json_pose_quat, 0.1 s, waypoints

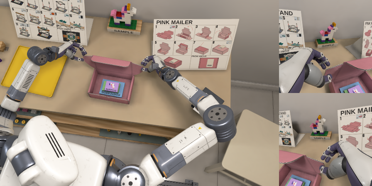R 610 -147 185, -5 71 -71, 100 4 -3, 14, tips 15 33 124, 23 62 125, 6 63 125, -10 40 66, -21 39 59. L 597 165 184, 1 -71 -71, -100 -4 3, 21, tips 15 -28 124, 24 -65 126, 7 -63 125, -10 -40 66, -21 -39 60. Base. Camera 48 -254 1330, 34 8 -94, 23 -97 0
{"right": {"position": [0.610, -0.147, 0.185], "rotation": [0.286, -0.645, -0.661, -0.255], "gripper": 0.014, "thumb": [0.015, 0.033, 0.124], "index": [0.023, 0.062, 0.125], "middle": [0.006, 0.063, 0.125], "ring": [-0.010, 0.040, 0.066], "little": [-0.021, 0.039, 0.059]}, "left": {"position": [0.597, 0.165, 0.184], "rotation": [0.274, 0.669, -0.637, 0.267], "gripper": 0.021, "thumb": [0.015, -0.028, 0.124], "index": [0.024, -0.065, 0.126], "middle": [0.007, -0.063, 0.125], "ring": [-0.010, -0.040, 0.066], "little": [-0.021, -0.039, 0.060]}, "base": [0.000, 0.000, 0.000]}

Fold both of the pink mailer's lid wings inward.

{"right": {"position": [0.610, -0.144, 0.182], "rotation": [0.285, -0.646, -0.661, -0.255], "gripper": 0.000, "thumb": [0.017, 0.053, 0.116], "index": [0.022, 0.052, 0.122], "middle": [0.006, 0.054, 0.121], "ring": [-0.010, 0.040, 0.063], "little": [-0.021, 0.039, 0.057]}, "left": {"position": [0.596, 0.161, 0.181], "gripper": 0.018, "thumb": [0.015, -0.029, 0.124], "index": [0.023, -0.062, 0.125]}}
